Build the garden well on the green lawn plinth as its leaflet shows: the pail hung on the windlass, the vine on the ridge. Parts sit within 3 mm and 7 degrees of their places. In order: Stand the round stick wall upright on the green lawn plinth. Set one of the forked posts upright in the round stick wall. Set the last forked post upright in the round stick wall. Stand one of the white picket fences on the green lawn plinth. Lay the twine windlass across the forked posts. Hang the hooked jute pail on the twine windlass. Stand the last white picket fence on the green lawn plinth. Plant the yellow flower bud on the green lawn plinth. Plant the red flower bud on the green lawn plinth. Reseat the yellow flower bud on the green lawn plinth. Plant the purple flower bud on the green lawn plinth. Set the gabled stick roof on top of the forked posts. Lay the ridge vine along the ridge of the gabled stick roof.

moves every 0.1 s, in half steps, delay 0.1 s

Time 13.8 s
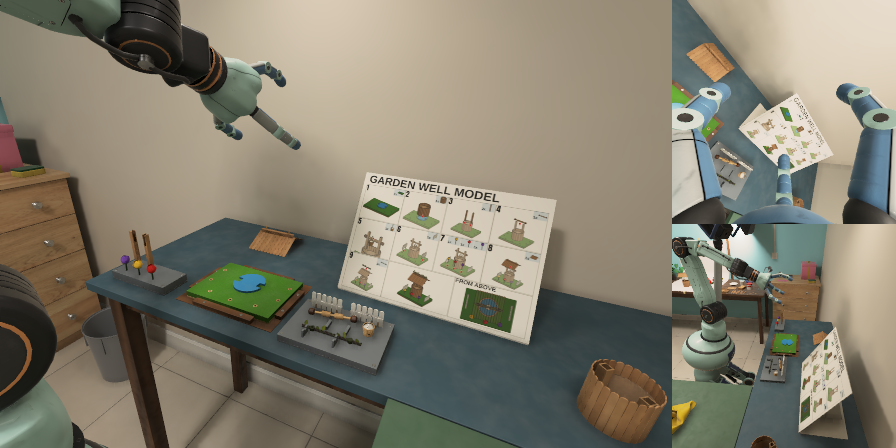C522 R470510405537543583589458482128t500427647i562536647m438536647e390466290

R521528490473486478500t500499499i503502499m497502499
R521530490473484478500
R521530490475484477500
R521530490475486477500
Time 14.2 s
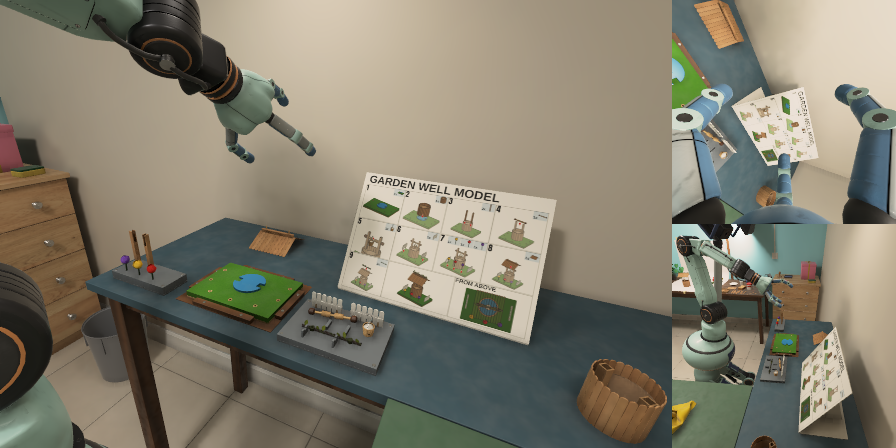C522 R475518402536553577579439505125t500429646i561535646m439535646e390465296

R523528489475486477500
R521528490473486478500
R521528490473486478500
R521528490475486477500
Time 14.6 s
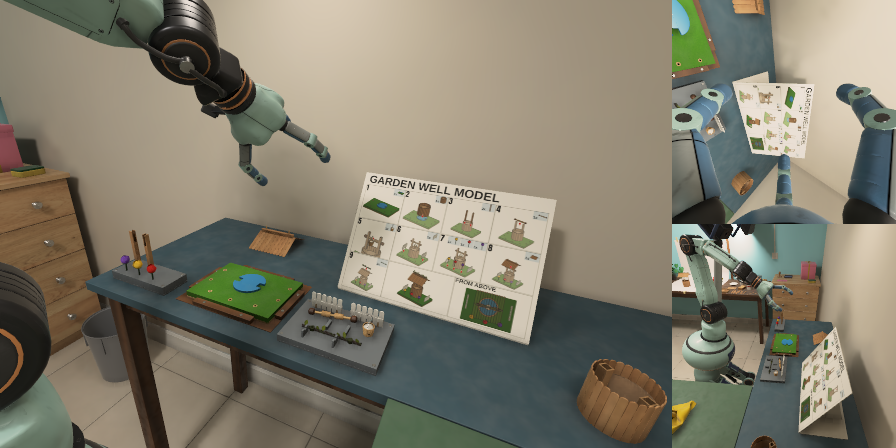C522 R480524400538561570566429526126t500429646i562536646m438536646e393463300

R521530490475486477500
R520530492475486477500
R521530490473486478500
R520530489473486478500
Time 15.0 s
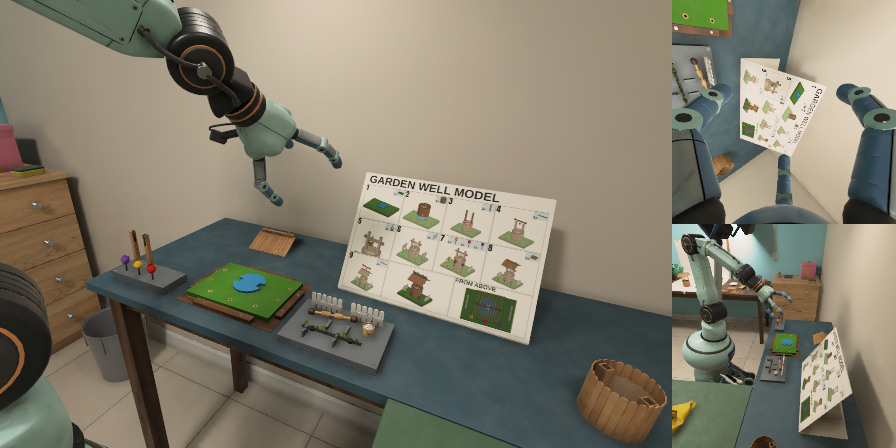C522 R484530398541566563551426544126t500429646i562536646m438536646e397462303

R521530490475484477500
R521530490475484477500
R527532488472486477500
R543536481472490477500
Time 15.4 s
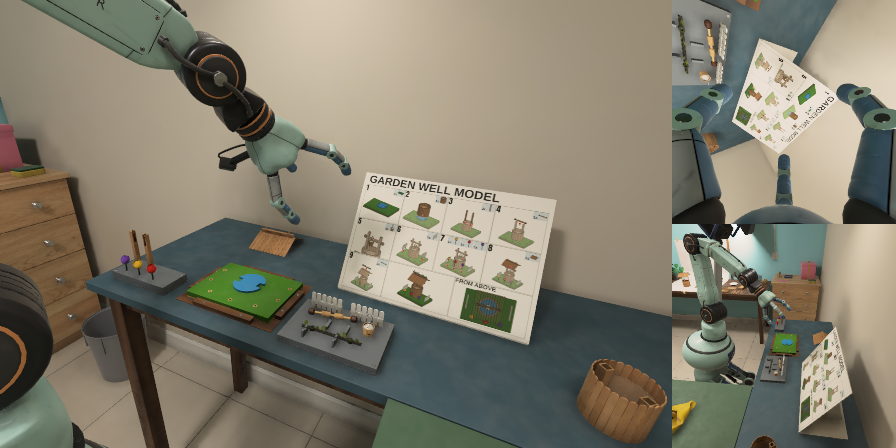C522 R490538396547570553529431566126t500429646i562536646m438536646e401461307

R561538474473492478500
R578540466476496484500
R590540460479500487500
R594536459482504490500
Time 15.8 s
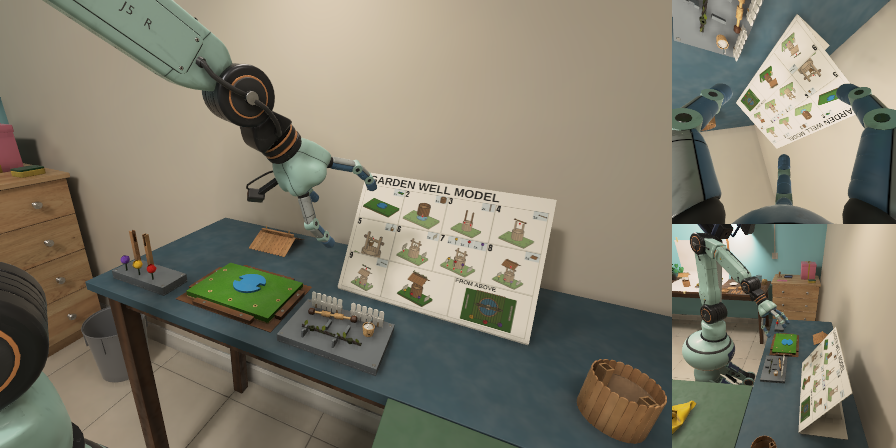C522 R504546389555572542516442580126t500429646i562536646m438536646e408461315

R597532459486508494500
R600530456487510496500
R600530456489510497500
R598528458492510497500
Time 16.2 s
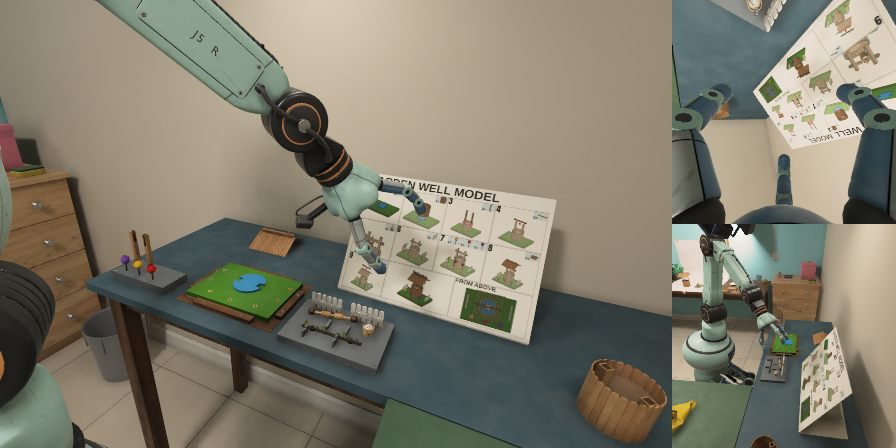C522 R525553381559574531517450585126t500429646i562536646m438536646e421461326

R600528456492512497500
R600528456493514498500
R601526458494514500500
R598526458494514500500
